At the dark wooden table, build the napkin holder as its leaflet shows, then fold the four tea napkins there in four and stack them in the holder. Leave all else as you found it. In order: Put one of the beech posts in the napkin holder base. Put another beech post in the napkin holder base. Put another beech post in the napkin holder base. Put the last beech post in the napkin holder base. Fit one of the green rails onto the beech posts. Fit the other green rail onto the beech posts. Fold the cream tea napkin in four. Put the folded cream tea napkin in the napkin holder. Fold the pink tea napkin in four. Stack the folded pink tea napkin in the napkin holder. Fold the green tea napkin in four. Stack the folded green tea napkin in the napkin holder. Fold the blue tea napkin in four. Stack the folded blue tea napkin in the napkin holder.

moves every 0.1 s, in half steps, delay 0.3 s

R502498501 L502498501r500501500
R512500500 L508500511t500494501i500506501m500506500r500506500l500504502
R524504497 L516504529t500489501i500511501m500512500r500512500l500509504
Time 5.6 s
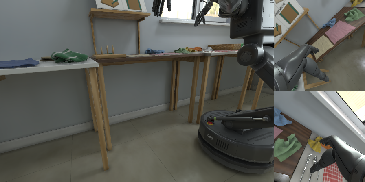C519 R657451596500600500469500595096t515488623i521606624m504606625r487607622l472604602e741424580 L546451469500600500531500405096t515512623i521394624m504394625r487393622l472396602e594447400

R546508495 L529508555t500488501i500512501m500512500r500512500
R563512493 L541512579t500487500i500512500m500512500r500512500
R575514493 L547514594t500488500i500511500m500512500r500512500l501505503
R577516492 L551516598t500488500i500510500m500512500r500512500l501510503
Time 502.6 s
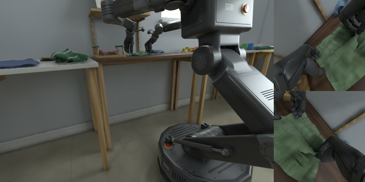C519 R531513564501600499433501574000t514536625i520550626m504551626r488547622l472549610e625452533 L491509544500600499525499403047t515485625i521422626m504422625r487422622l473420610e471455446

L510496507
hold
hold
hold
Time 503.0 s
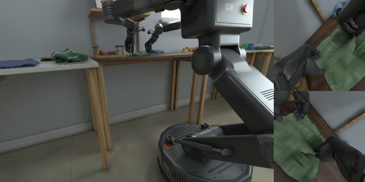C519 R531513564500600499433501574000t514536625i520550626m504551626r488547622l472549610e625452533 L493509546500600499523499403047t515485625i521422626m504422625r487422622l473420610e472455448

hold
L503504499
L503516499
L501526498
L501528498
L501524498
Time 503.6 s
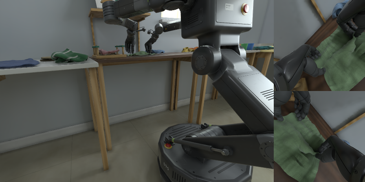C519 R531513564500600499433501574000t514537625i520550626m504551626r488547622l472549610e625452533 L493509547500600499523499403047t515485625i521422626m504422625r487422622l473420610e472455449

L503518499498500499500
L501514498498500499500
Lt500499500
L502512496
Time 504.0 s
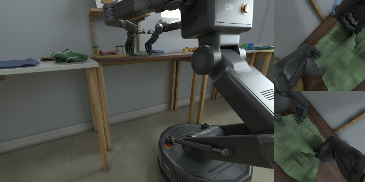C519 R531513564500600499433501574000t514537625i520550626m504551626r488547622l472549610e625452533 L493513547500600500523500403047t515485625i521423626m504423625r487422622l473420610e472457449

L502510496i501498500
L502508496t499499500
Lm501499501
Lt499499499
hold
Li500498500
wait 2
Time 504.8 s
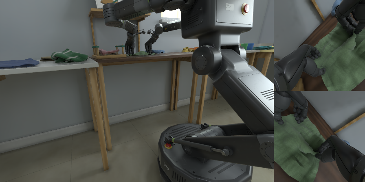C519 R531513564500600499433501574000t514537625i520550626m504551626r488547622l472549610e625452533 L493513547500600500523500403046t515484624i521423625m504423625r487422622l473420610e473457449

Lt500500501m500498501
L504508497498500499500
L504508497500500500500
hold
Lt501501500i500501500
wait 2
Lt502501500
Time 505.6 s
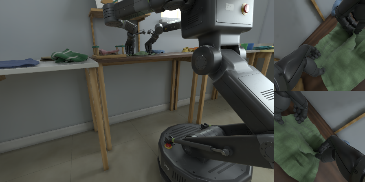C519 R531513564500600499433501574000t514537625i520550626m504551626r488547622l472549610e625452533 L493513547500600501523501403047t514484624i521422625m504422625r487422622l473420610e472458448

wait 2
Lt501496500i500505500m500504500r500505500l500503499
Lm500505500
Lt501495500i500505500r500505500l500503500
Li500505500m500505500r500505500l500506500
Li500505500m500505500r500505500
Lt501496500i500505500m500505500r500505500l500505500
Lt501495500i500505500m500505500r500505500l500505500
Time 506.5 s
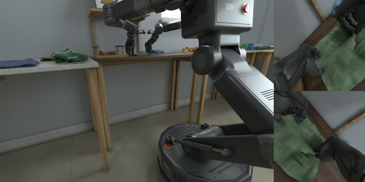C519 R531513564500600499433501574000t514537625i520550626m504551626r488547622l472549610e625452533 L493513547500600500523500403041t514482624i521427625m504427625r487427622l473423609e472458448

Li500505500m500505500r500505500l500505500
L501510498t501495500i500505500m500505500r500505500l500505500
Lt500494500i500505500m500505500r500505500l500505500
Li500505500m500505500r500505500l500505500
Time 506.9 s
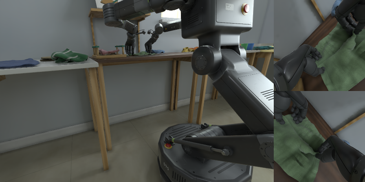C519 R531513564500600499433501574000t514537625i520550626m504551626r488547622l472549610e625452533 L493513547500600501523500403033t515480624i521432625m504434625r487434622l472431609e472458448

L502508496t500493500i500505500m500505500r500505500l500505500
Lt501493500i500505500m500505500r500505500l500505500
Lt501493500i500506500m500505500r500505500l500505500
Lt501492500i500506500m500505500r500505500l500505500
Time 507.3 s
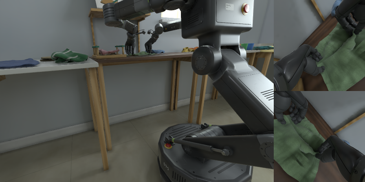C519 R531513564500600499433501574000t514537625i520550626m504551626r488547622l472549610e625452533 L494513547500600500523500403024t514477625i521437626m504440625r487440622l472437609e472458449

Lt501491499i500506500m500505500r500506500l500505500
Lt501490499i500506500m500505500r500506500l500505500
L500508500t501490499i500507499m500505500r500506500l500505500
Lt500491499i500507498m500506499l501505500
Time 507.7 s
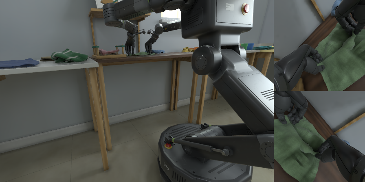C519 R531513564500600499433501574000t514537625i520550626m504551626r488547622l472549610e625452533 L494513546500600500523500403013t514473625i521444626m504446625r487446622l472444609e472458448

Lt500490498i499505498m500502499
Lt501481495i498509497m500505498
Lt502473491i498513495m500507497
Lt502473490i499514494m501508496
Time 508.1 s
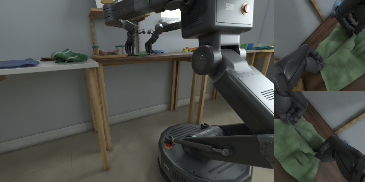C519 R531513564500600499433501574000t514537625i520550626m504551626r488547622l472549610e625452533 L493513547500600500523500403005t515469626i522449626m504450626r487453622l472450609e472457449

Lt502474490i499515494
Lm501508496
hold
L502508496
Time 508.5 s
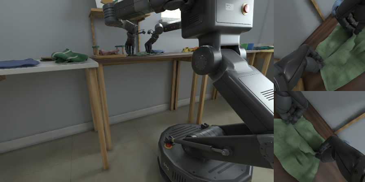C519 R531513564500600499433501574000t514537625i520550626m504551626r488547622l472549610e625452533 L493513547500600500523500403001t517465625i522449626m504450626r487453622l473451609e472457449

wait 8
L502510496
hold
hold
hold
hold
hold
L502508496
hold
hold
R504500500 L501500498
R504492500 L501492498
R504482500 L501482498
R504470500 L502470496
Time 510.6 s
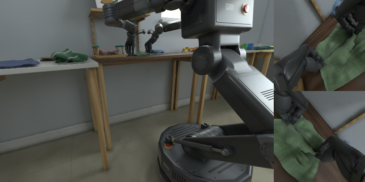C519 R531513564500600499433501574000t514537625i520550626m504551626r488547622l472549610e625452533 L494513547500600501523501403000t517465625i521450626m503450626r487453622l473451609e472458448

R504460497 L502460496m501508496
R504456497 L504456497
R501454498 L503454499
R503454499 L503454499
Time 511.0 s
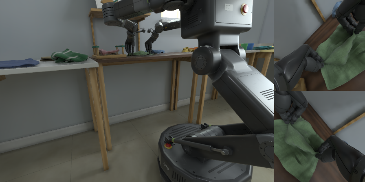C519 R531510564501600499433501574000t514537625i520550626m504551626r488547622l472549610e626451533 L493510547500600500523500403000t517465625i521450625m504451626r487453622l473451609e472456448

R503456499 L503458499
R503464499 L501464498
R503478499 L503478499
L501490498
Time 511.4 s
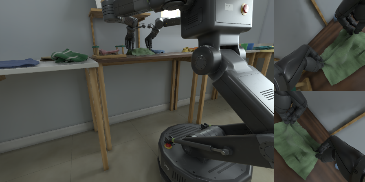C519 R531502564501600499433501574000t514537625i520550626m504551626r488547622l472549610e626446533 L493501547500600500523500403000t517465625i521450625m503451626r487453622l473451609e472453448

hold
hold
hold
R500490500503500504500 L502490501502500501500
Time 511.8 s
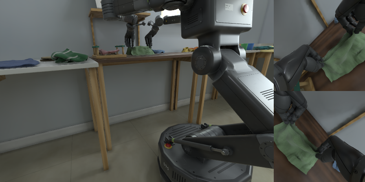C519 R531498564501600499433501574000t514537625i520550626m504551626r488547622l472549610e626444533 L493498546500600500523500403000t517465625i521450625m503451626r487453622l473451609e472451448

R501480503506500506500 L500480504506502501500
R499466506510502510500 L498466508512502502500e497488494
R499458511512502511500 L496458511516502504500
R497456514516502513500 L494456515519502506500
R495458518517502514500 L493460517520502504500
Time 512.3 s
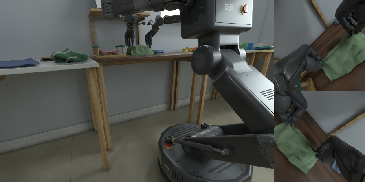C519 R531496565498600502433498574000t514537625i520550626m504551626r488547622l472549610e627444534 L493496547500600502522502403000t517465625i521450625m503451626r487453622l473451609e472451448

R494468519518502517500 L492466519522502505500
R493474521520500518500 L491472520525500504500
R494480524520500518500 L490480522527500505500
R492482523520500518500 L489482524527500505500
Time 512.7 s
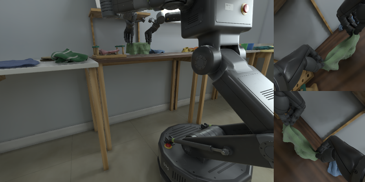C519 R529488568490599512435485574000t514537625i520550626m504551626r488547622l472549610e629441534 L491488551497599515521515403000t517465625i521450625m503451626r487453622l473451609e471449446

R493486521516500516500 L493486521522500505500
R496490516512500511500 L496488516518500505500
R500494509508500507500
hold
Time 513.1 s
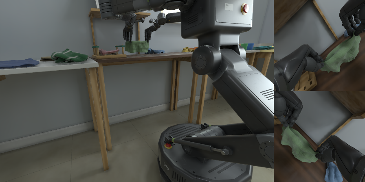C519 R527485573479595524437468571000t514537625i520550626m504551626r488547622l472549610e632442534 L489484556493595531520532407000t517465625i521450625m503451626r487453622l473451609e470451444

hold
hold
hold
hold
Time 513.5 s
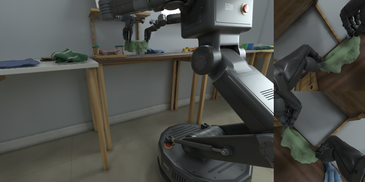C519 R526484575475593528439462569000t514537625i520550626m504551626r488547622l472549610e633444535 L488483558492593536520537409000t517465625i521450625m503451626r487453622l473451609e469453443

hold
hold
hold
hold
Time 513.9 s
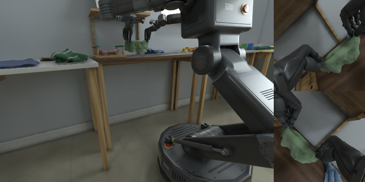C519 R526484575475593528439462569000t514537625i520550626m504551626r488547622l472549610e633444535 L488484558492593536520537409000t517465625i521450625m503451626r487453622l473451609e469453443

hold
hold
hold
hold
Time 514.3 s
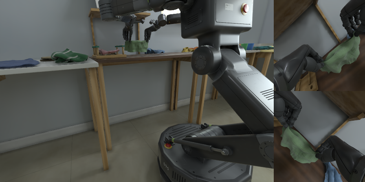C519 R526484575475593528439462569000t514537625i520550626m504551626r488547622l472549610e633444535 L488484558492593536520537409000t517465625i521450625m503451626r487453622l473451609e469453443

hold
R503504499500504500500 L502504501
R502510501500510500500 L502512501
R502522496500516500500 L501522498501500498500
R504526493500520500500 L504528493
R508526481500516500500 L507526483e496510491
R512520474 L513520475e492504485
R516516470 L515514469
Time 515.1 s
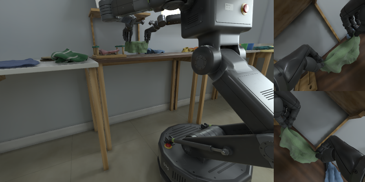C519 R526486575477593530443462573000t514537625i520550626m504551626r488547622l472549610e631445534 L488486558492593536520537409000t517465625i521450625m503451626r487453622l473451609e470454444

R517512468 L517512468
R518510467 L517510468
R516508466 L516510466
R518508467 L516508466502500501500
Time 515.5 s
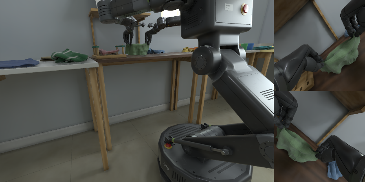C519 R528491571479593531448462577000t514537625i520550626m504551626r488547622l472549610e631447534 L490491554493593537520537409000t517465625i521450625m503451626r487453622l473451609e468455440

R516506466 L516508466
R516508466 L518506467
R516506466501500503500 L518504467502500501500
R518508467 L516508466
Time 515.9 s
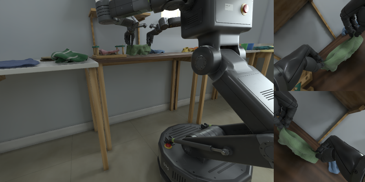C519 R531493565479593531448462577000t514537625i520550626m504551626r488547622l472549610e634448535 L493493548492593537520538410000t517465625i521450625m503451626r487453622l473451609e467457436

R517510468 L516510466502500501500
R515512467502500501500 L515510467
R515512467 L517512468503500499500
R515514467504498502500 L515514469504500500500
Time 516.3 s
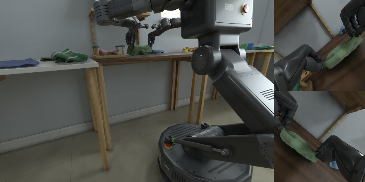C519 R534494559478592532448461576000t514537625i520550626m504551625r488547622l472549610e636450535 L495495542492592538520539410000t517465625i521450625m503451626r487453622l473451609e465459432

R516514470 L515516467
R516518470504500502500 L516516470504500502500e496506482
R516516470 L516516470
R514520471504500502500 L515518472504500502500
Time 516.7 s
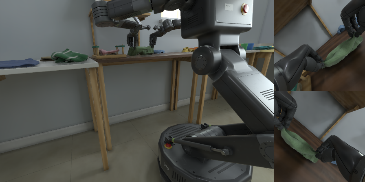C519 R536497553477592533448460576000t514537625i520550626m504551625r488547622l472549610e638452535 L498497536492591540520541411000t517465625i521450625m503451626r487453622l473451609e464461427

R514520471504500502500 L514522471
R513524473504500502500e498504499 L513522473504500500500
R513522473e487470500 L512524474
R512522474504500502500e475438500 L514522474504500500500
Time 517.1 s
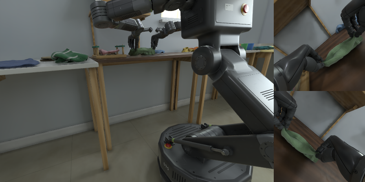C519 R539501548476591534449458575000t514537625i520550626m504551625r488547622l472549610e639454535 L501501530491590542520543412000t517465625i521450625m503451626r487453622l473451609e464463424

R513522473504500502500e462422498 L514524474
R514522474e456424492 L515522472504500502500
R515518472502500501500e454432489 L513520473
R513514475502500501500e461448488 L513512475
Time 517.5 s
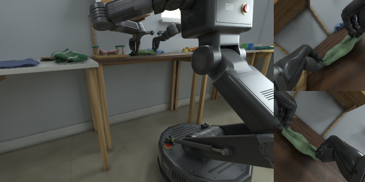C519 R541505543475590536449456574000t514537625i520550626m504551625r488547622l472549610e637451535 L503505526491589544520545413000t517465625i521450625m503451626r487453622l473451609e464465420

R512510482e467466489 L511510481502500501500
R507504490e483482493
Re495494497 L503502495
hold
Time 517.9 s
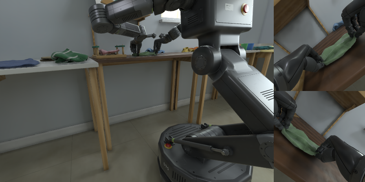C519 R543509538474589538450454573000t514537625i520550626m504551626r488547622l472549610e629438533 L505510521490589545519546414000t517465625i521450625m503451626r487453622l473451609e464468417

hold
hold
hold
hold
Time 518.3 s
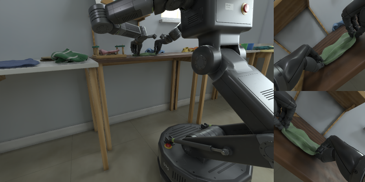C519 R544510537474589538450454573000t514537625i520550626m504551626r488547622l472549610e627435532 L505510519490588546519547414000t517465625i521450625m503451626r487453622l473451609e464468416

Rt503519493i500492497m501498498r500504500l500504500 Lt500481493i499508497m501502498r500496500l499496500
Rt502504497i501507500m500507499r499511500l499511500 Lt499495497i500495500m500492499r500489501l498490501
Rt501493499i500513500m500513500r500514500l500517500 Lt498505499i500486500m500487500r500486500l498484501
Rt501489500i500513499m500513500r500515500l500513500 Lt498508500i500483500m500486500r500485500l500485500
Ri500511500 Lt499510501i500486498m501489500r500492499l501491499
